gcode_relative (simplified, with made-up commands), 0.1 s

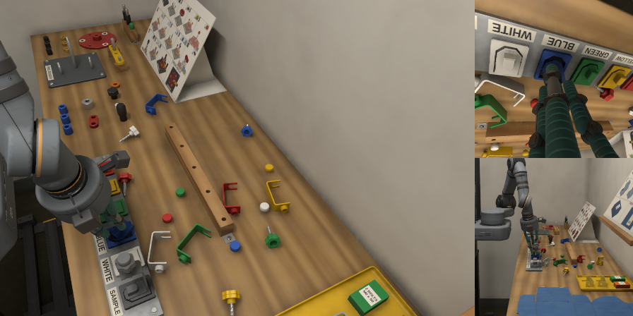R 304 -45 71, 19 21 -96, -86 50 -6, 25. Base. Camera 318 -529 672, 36 63 -69, 89 -46 4

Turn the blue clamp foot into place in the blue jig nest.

G91 G1 X0.8 Y0.3 Z-2.5
